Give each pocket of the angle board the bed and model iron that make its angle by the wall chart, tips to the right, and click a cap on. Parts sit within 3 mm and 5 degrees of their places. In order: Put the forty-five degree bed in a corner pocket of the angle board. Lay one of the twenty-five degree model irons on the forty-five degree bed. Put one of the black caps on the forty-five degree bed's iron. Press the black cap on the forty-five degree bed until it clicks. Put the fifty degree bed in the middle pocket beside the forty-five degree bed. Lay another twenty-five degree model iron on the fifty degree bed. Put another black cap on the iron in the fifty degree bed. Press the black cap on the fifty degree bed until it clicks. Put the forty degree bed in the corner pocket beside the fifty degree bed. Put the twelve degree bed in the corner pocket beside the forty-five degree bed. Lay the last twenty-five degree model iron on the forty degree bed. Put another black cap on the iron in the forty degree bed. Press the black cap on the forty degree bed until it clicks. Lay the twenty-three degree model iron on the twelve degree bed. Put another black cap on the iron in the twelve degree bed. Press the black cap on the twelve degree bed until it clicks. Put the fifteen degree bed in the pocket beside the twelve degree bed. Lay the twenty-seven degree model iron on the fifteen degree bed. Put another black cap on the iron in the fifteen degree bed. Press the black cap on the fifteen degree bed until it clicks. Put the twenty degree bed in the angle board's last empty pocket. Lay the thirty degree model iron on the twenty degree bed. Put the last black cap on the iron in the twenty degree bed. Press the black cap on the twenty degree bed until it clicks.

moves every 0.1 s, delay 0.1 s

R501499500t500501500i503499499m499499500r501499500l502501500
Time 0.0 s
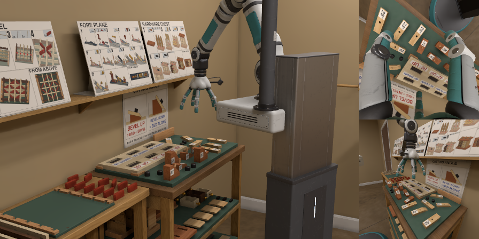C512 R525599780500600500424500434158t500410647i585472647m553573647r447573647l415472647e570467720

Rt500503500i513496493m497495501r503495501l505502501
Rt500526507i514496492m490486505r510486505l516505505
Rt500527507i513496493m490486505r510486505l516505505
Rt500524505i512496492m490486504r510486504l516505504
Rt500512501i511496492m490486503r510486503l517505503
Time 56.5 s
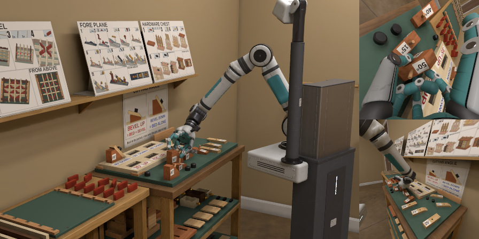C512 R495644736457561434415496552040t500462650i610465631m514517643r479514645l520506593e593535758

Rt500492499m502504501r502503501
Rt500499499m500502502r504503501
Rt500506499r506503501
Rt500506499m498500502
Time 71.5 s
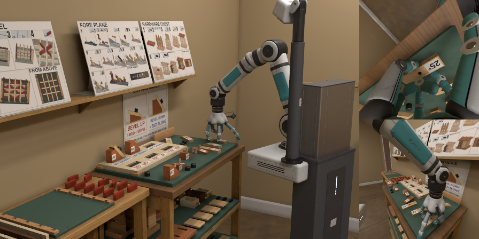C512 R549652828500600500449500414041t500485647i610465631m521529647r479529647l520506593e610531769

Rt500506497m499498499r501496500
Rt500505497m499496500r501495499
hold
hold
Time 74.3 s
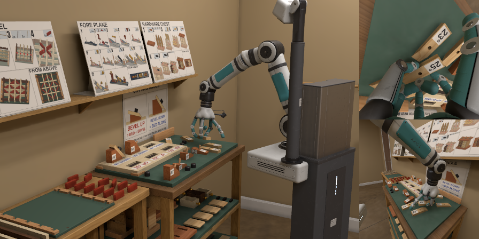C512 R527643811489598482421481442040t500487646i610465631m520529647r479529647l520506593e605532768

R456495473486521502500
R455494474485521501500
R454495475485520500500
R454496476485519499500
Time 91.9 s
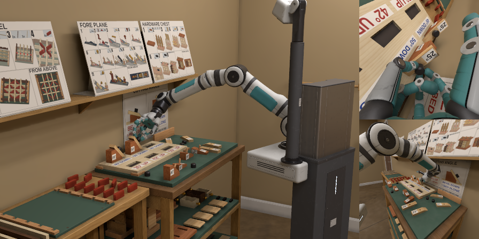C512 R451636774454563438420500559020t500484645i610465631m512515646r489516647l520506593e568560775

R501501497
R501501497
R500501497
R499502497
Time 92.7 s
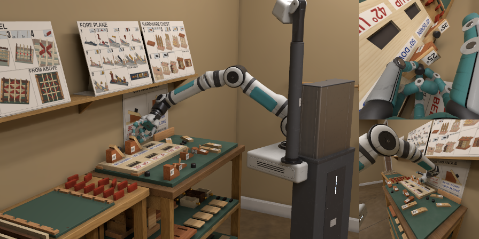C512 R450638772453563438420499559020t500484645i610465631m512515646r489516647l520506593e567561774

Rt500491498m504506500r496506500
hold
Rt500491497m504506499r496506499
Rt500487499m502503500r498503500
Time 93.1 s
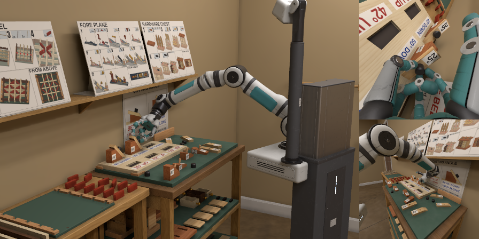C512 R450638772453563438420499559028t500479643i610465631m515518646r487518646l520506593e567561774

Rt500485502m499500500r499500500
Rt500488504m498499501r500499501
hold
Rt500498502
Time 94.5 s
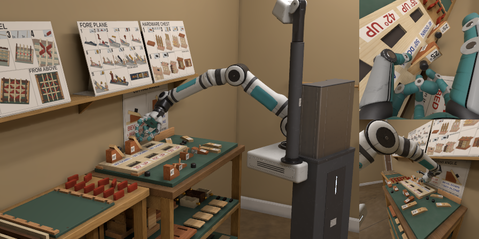C512 R456636775458563435418505558042t500461646i610465631m514520646r486520647l520506593e569559776

R498505493
R497505493
R499505494m501502502
hold
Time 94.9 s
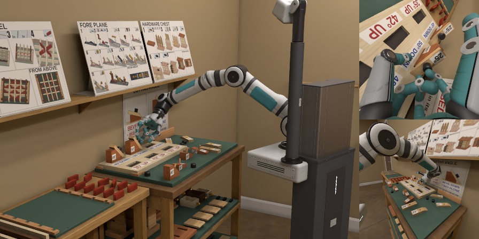C512 R456638773460563434418507557041t500461646i610465631m513518645r486520647l520506593e568561776

Rm500504503
Rm499504503
R501503496
R502500499m498505503
R504497502m499506503
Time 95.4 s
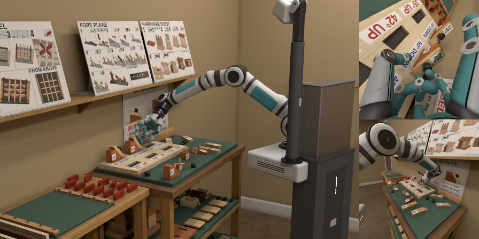C512 R456638773459563434418506557041t500461646i610465631m513518645r486520647l520506593e568560776

R506494505m499507503
R507492505m501507503
R509491498501500502500m502500500
R512492487501500504500m502496499
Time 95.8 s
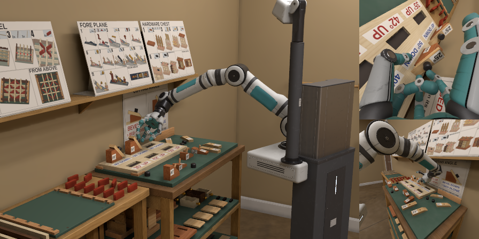C512 R458636775460564434418507557045t500461646i610465631m513525649r486520647l520506593e569559776

R517492473502500505500m501495498
R521493463503499506500
R522494455504499504500
R522496452504499501500
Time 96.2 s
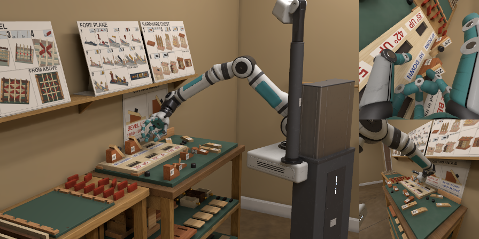C512 R465634762455562436417498556043t500461646i610465631m514520647r486520647l520506593e576549770

R521498449503499499500
R520499448503499497500
R519499448503499496500
R519499448503499497500
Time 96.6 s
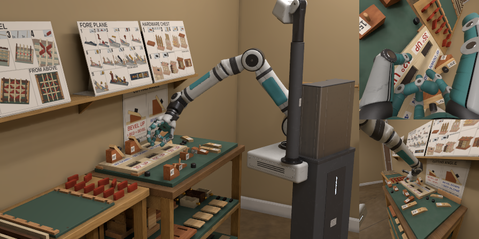C512 R473634741457567439417497555043t500461646i610465631m514520647r486520647l520506593e585540760

R519500448503499498500
R519500448503499498500
R519500449503499499500
R519499449503499499500
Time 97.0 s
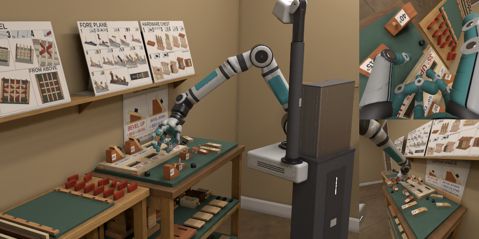C512 R481634719460571442416497554043t500461646i610465631m514520647r486520647l520506593e591535751

R519498451503499500500
R518498454503499500500
R515499463
R511498472501499500500
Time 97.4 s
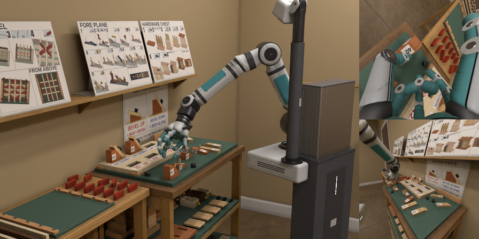C512 R489634698461574445416495553043t500461646i610465631m514520647r486520647l520506593e598532744

R508499481501499501500
R506499487
R504500493
R503500497500500500500
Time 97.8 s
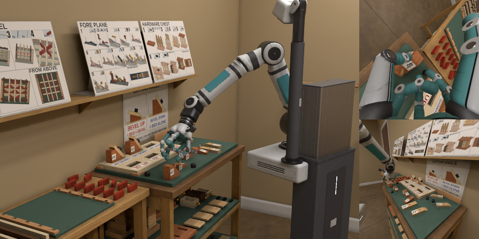C512 R491634691460574446415494553043t500461646i610465631m514520647r486520647l520506593e600531741

R502500499
hold
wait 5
R500500501
hold
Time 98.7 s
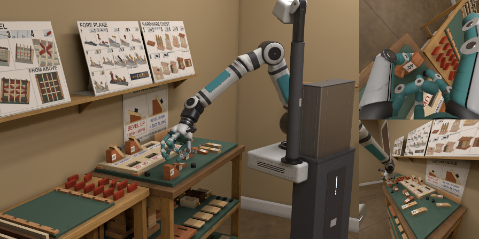C512 R492635690461574446415494553043t500461646i610465631m514520647r486520647l520506593e600531741

hold
hold
R501503500
R500509499
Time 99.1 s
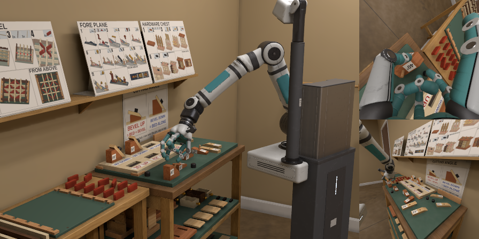C512 R492635690461574446415494553043t500461646i610465631m514520647r486520647l520506593e600532741

R500515499
R500518500501499499500
R500518500
R500516500500500500500
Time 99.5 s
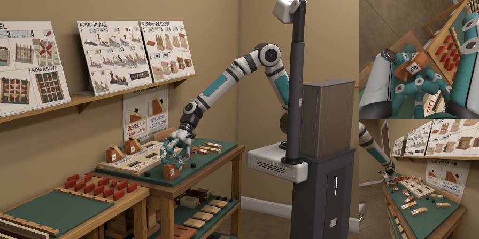C512 R491642690462575446415494552043t500461646i610465631m514520647r486520647l520506593e596533740

R503511500
R504506499
hold
hold
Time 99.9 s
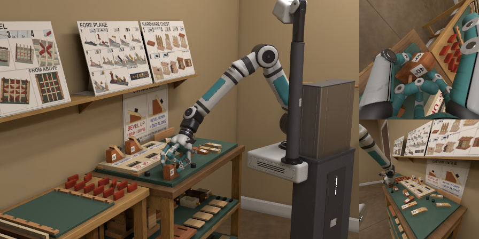C512 R492646689462575446415494552043t500461646i610465631m514520647r486520647l520506593e593534739

R501499501
hold
Rt500510501
R501499500t500512502
Rt500513501
Rt500509499
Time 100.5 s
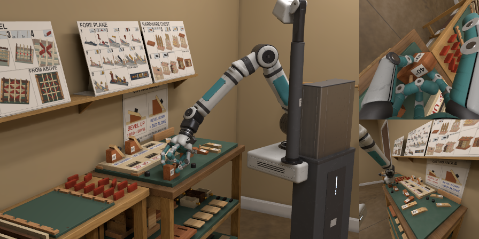C512 R492646689462575446415494552037t500470648i610465631m514520647r486520647l520506593e593535739

Rt500507499
Rt500509497
Rt500511496m500498499r500498499
Rt500511495m500497498r500497499
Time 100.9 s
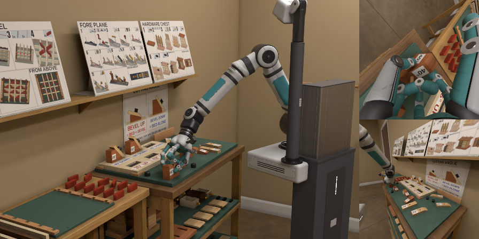C512 R492646689462575446415494552034t500477647i610465631m514522647r486521647l520506593e593535739

Rt500511495m500494498r500495499
Rt500510495m500491497r500492498
Rt500508495m500489496r501490497
hold
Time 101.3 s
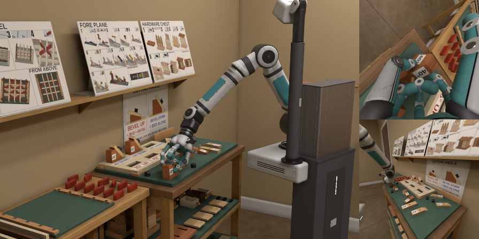C512 R492646689462575446415494552034t500479647i610465631m515522647r485522647l520506593e593535739

hold
R501496500
R501492500
R501488500
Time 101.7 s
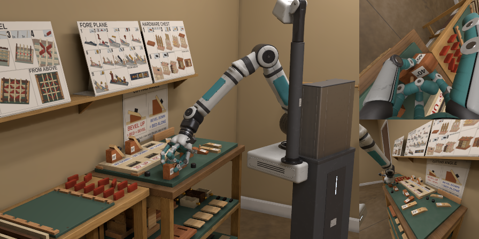C512 R492646689462575446415494552033t500477646i610465631m515520646r486520647l520506593e594534739

R501487501
R501488501
R501490500
R501493500
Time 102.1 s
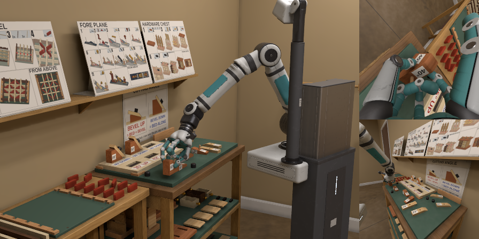C512 R492641690461575446415494552033t500477646i610465631m515520646r486520647l520506593e596533740

hold
hold
hold
R499496506
R497493513
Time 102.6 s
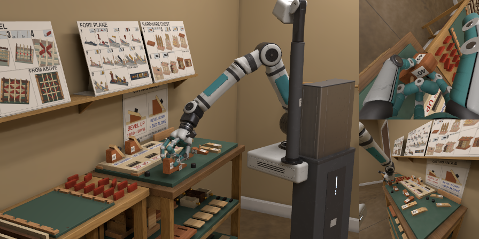C512 R492640690462575446415494552033t500477646i610465631m515520646r486520647l520506593e597533740

R494489524
R491487532501500501500
R488486541
R488488547501501501500
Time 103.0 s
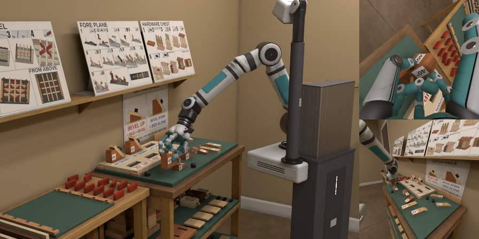C512 R489636699461575446415493552033t500477646i610465631m515520646r486520647l520506593e598532743

R489492552501501502500
R490496552
R491499552501500502500
R492500552501501502500
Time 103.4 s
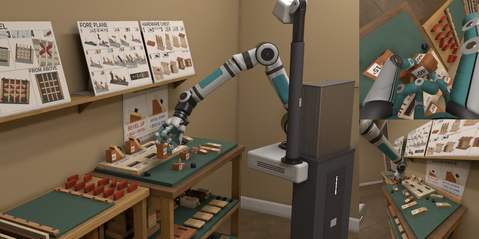C512 R483633720459574447416491553033t500477646i610465631m515520646r486520647l520506593e596533749

R491501553500501502500
R489501552500501502500
R488502551
R487502551501501501500
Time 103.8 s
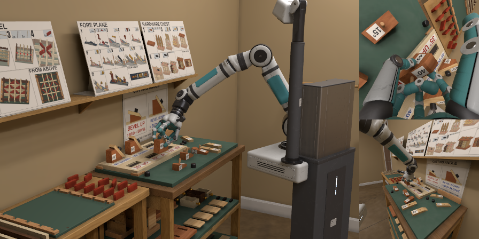C512 R478634742457573448416489553033t500477646i610465631m515520646r486520647l520506593e592536756

R486502551501501502500
R486502550
R485503550501501501500
R484504550501501502500
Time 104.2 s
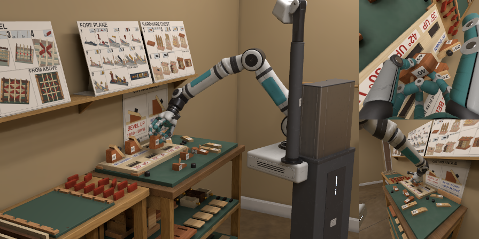C512 R472635764455573448417487554033t500477646i610465631m515520646r486520647l520506593e585541765

R485505547
R487505542
R490504534501500501500
R492503526501500502500
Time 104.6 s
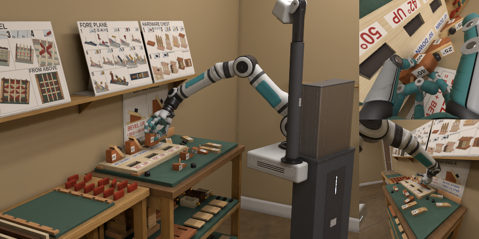C512 R465637784454573449417486554033t500477646i610465631m515520646r486520647l520506593e577550775

R495501517
R497501511500501501500
R499500506
R500501503
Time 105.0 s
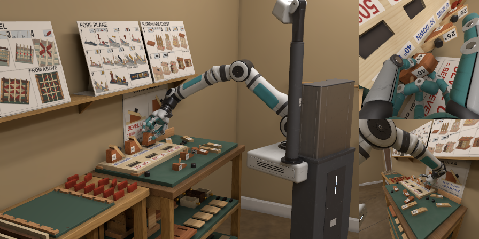C512 R462639793453572449418484554033t500477646i610465631m515520646r486520647l520506593e575555779

hold
hold
hold
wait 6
R502500499
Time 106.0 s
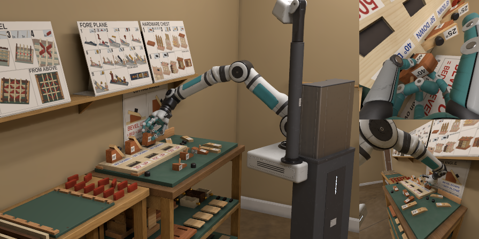C512 R461639794452572450418484555033t500477646i610465631m515520646r486520647l520506593e574556779

R502501499
R502502500
R502502500
R503501501
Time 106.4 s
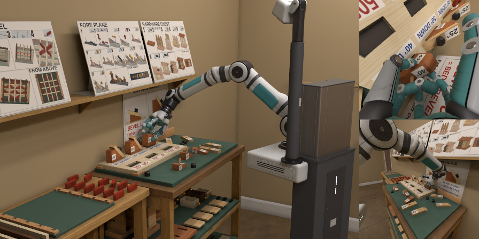C512 R462641793452572450418484555033t500477646i610465631m515520646r486520647l520506593e574556779

R504500501
R504500501
R502501500500500499500
R500503499499500497500
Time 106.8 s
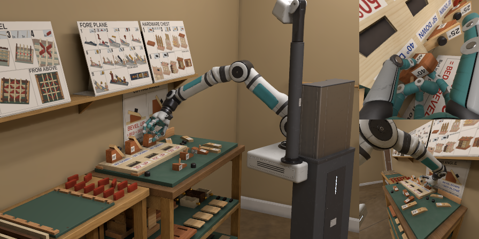C512 R462641794452572450418484555033t500477646i610465631m516519646r486520647l520506593e574555780

R499503499499500495500
R498502500499500493500
R498502500500500493500
R500501499500500495500
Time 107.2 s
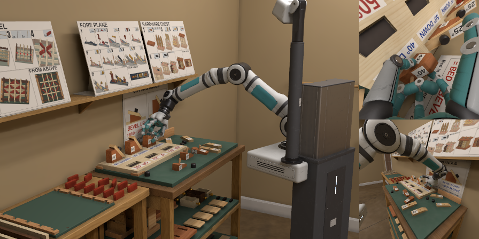C512 R461643794458575449417491555033t500477646i610465631m515519646r486520647l520506593e572558780

hold
hold
hold
Rt500490500m504506499r496506500
Rt500488499
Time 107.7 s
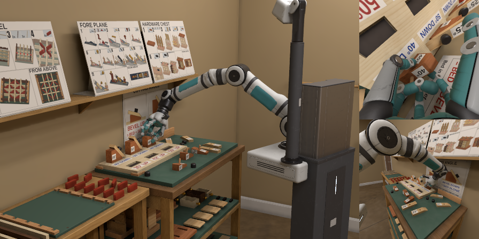C512 R461643794460576449417493555033t500477646i610465631m516519646r486520647l520506593e571560780

Rt500489498r496505499
Rt500495500m503504501r497503500
Rt500502501m501501501r499500500
Rt500504501m499500501
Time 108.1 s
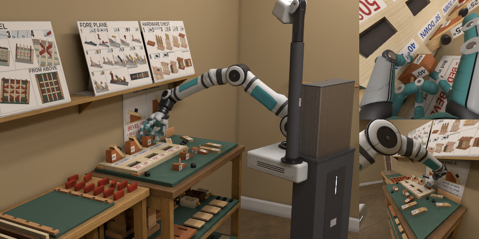C512 R461643793461576449417493555049t500465645i610465631m519525645r483525646l520506593e571560780

Rt500504501
Rr500499500
R501499500
hold
